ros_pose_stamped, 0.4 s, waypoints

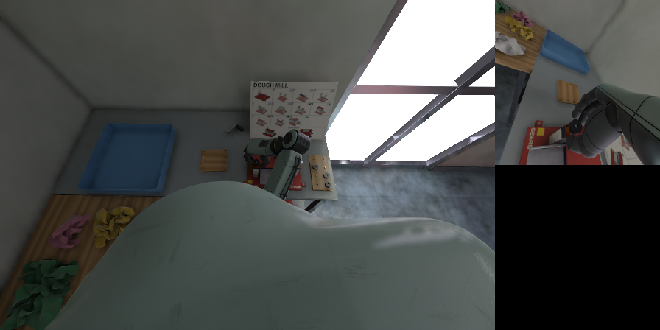R 447 -195 952, 1 1 -100, 77 63 1, 36, tips 19 29 148, 31 84 150, 8 85 149, -13 49 76. Base. Camera 89 -22 1699, 43 -15 -89, -34 -94 0
pose: {position: {x: 0.4471, y: -0.1950, z: 0.9519}, orientation: {x: 0.429, y: 0.903, z: 0.006, w: 0.005}}
gripper: {position: 0.0365}
thumb: {thumb_x: 0.0192, thumb_y: 0.0288, thumb_z: 0.1482}
index: {index_x: 0.0308, index_y: 0.0841, index_z: 0.1498}
middle: {middle_x: 0.0083, middle_y: 0.0845, middle_z: 0.1493}
ring: {ring_x: -0.0133, ring_y: 0.0487, ring_z: 0.0764}
base: {forward: 0.0000, left: 0.0000, turn_left: 0.000}

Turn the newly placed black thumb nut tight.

pose: {position: {x: 0.4527, y: -0.1834, z: 0.9507}, orientation: {x: 0.429, y: 0.903, z: 0.001, w: 0.001}}
thumb: {thumb_x: 0.0193, thumb_y: 0.0284, thumb_z: 0.1483}
index: {index_x: 0.0308, index_y: 0.0849, index_z: 0.1498}
middle: {middle_x: 0.0083, middle_y: 0.0844, middle_z: 0.1493}
ring: {ring_x: -0.0133, ring_y: 0.0482, ring_z: 0.0798}
